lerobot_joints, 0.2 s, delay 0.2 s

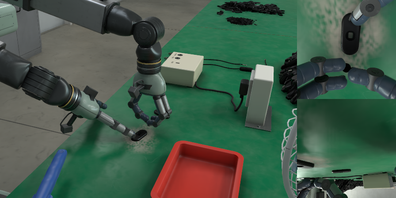R joints -17 64 61 59 -36 -170, 565 112 20, 42 65 -63, -83 56 2, 126, tips 0 -76 145, 12 74 147, -12 74 147. L joints -3 79 191 0 -76 -11, 657 133 22, 4 0 -100, -97 26 -4, 1, tips 0 10 129, 12 -9 131, -12 -6 130. Torso joints 635. Camera 891 -609 475, -27 85 -44, 95 32 4
{"right_j1.pos": -16.6, "right_j2.pos": 63.8, "right_j3.pos": 61.1, "right_j4.pos": 58.7, "right_j5.pos": -36.0, "right_j6.pos": -169.7, "right_grip.pos": 100, "right_thumb_x.pos": 0.0, "right_thumb_y.pos": -76.2, "right_thumb_z.pos": 145.1, "right_index_x.pos": 11.5, "right_index_y.pos": 73.8, "right_index_z.pos": 146.6, "right_middle_x.pos": -11.5, "right_middle_y.pos": 73.7, "right_middle_z.pos": 146.7, "left_j1.pos": -3.4, "left_j2.pos": 78.7, "left_j3.pos": 191.2, "left_j4.pos": 0.1, "left_j5.pos": -76.2, "left_j6.pos": -11.4, "left_grip.pos": 1, "left_thumb_x.pos": 0.0, "left_thumb_y.pos": 10.5, "left_thumb_z.pos": 128.8, "left_index_x.pos": 11.5, "left_index_y.pos": -9.5, "left_index_z.pos": 131.0, "left_middle_x.pos": -11.5, "left_middle_y.pos": -6.4, "left_middle_z.pos": 129.7, "t1.pos": 635.4}

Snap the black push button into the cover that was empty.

{"right_j1.pos": -15.6, "right_j2.pos": 63.2, "right_j3.pos": 75.6, "right_j4.pos": 59.5, "right_j5.pos": -40.1, "right_j6.pos": -166.7, "right_grip.pos": 93, "right_thumb_x.pos": 0.0, "right_thumb_y.pos": -61.8, "right_thumb_z.pos": 149.7, "right_index_x.pos": 11.5, "right_index_y.pos": 73.6, "right_index_z.pos": 146.6, "right_middle_x.pos": -11.5, "right_middle_y.pos": 73.6, "right_middle_z.pos": 146.8, "left_j1.pos": 0.4, "left_j2.pos": 79.5, "left_j3.pos": 193.0, "left_j4.pos": 0.3, "left_j5.pos": -77.2, "left_j6.pos": -15.3, "left_grip.pos": 0, "left_thumb_x.pos": 0.0, "left_thumb_y.pos": 8.8, "left_thumb_z.pos": 127.6, "left_index_x.pos": 11.5, "left_index_y.pos": -5.7, "left_index_z.pos": 129.4, "left_middle_x.pos": -11.5, "left_middle_y.pos": -6.9, "left_middle_z.pos": 130.1, "t1.pos": 634.2}
